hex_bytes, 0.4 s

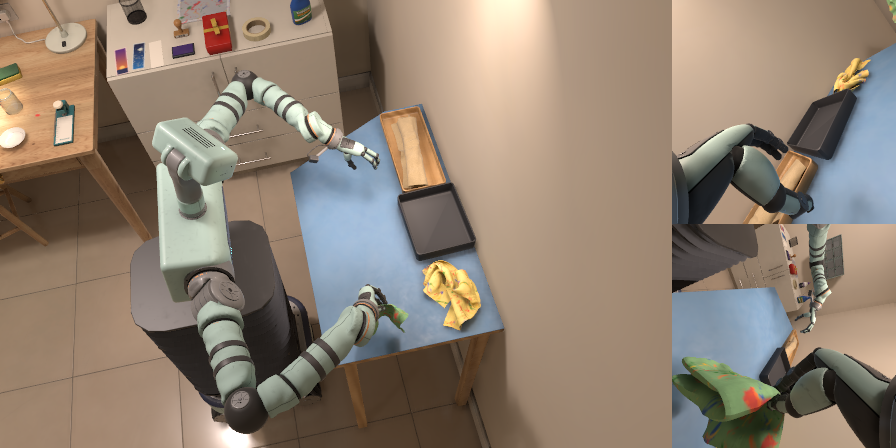R -12 1410 626, 49 86 14, -19 -6 98, 0, tips 12 29 106, 17 43 106, 3 41 106. L -44 1483 1111, 33 94 -8, -91 34 23, 58, tips 13 -4 104, 18 -74 105, 3 -74 105. Base. Camera 1616, -7 85 52, 100 9 0

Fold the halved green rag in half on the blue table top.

90659779D8377FD7E1FFF800800800800800800800800800800800800800800800489800800800800800800800800800800800800
